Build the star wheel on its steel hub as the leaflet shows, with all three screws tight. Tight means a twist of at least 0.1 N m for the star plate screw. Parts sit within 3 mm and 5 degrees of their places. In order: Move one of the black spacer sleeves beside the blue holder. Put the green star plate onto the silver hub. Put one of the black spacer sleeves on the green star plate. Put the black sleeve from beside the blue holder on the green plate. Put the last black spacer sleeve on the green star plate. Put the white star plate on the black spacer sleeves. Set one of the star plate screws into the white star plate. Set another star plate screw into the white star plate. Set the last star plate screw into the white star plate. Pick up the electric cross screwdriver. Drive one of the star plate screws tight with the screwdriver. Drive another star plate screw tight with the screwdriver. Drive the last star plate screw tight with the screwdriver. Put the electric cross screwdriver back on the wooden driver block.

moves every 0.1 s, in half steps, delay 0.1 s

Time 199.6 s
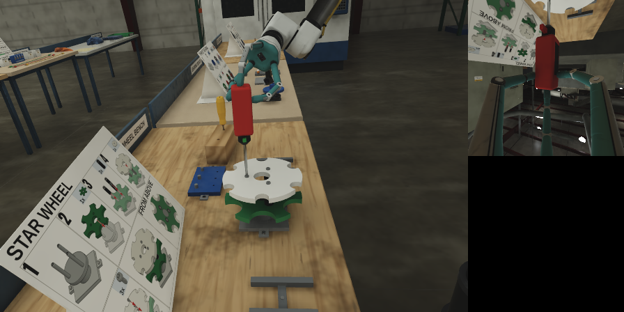C528 R499548415460529413574454450041t500471702i529516698m486511695e600475503

R502496497499510502500
R505498496500516500500
R506496495
hold
R502496497500502500500
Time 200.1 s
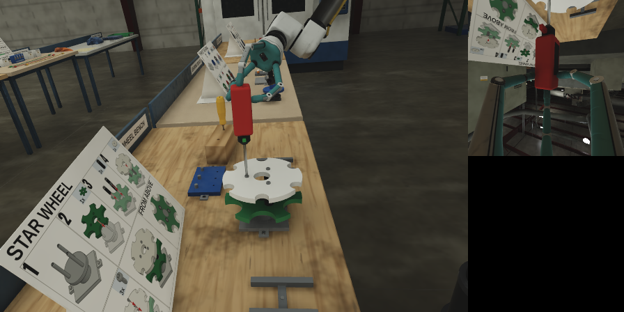C528 R499548415456529415571454447041t500469702i528516697m486510695e603477505

R501496498499504502500
hold
hold
hold
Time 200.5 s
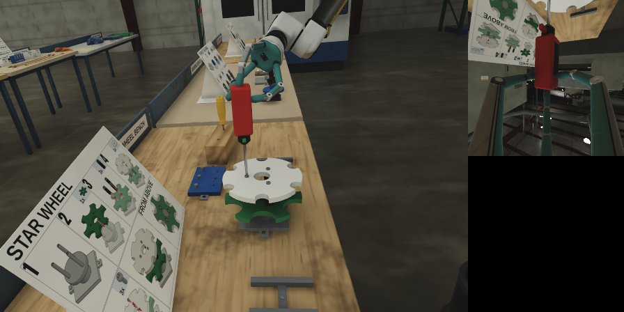C528 R499548415455529415571454447041t500469702i528516697m487510695e603477505

R492496501502472501500e438486473
R482498504502440501500
R479498501502430501500
R488498496501452498500i482489495
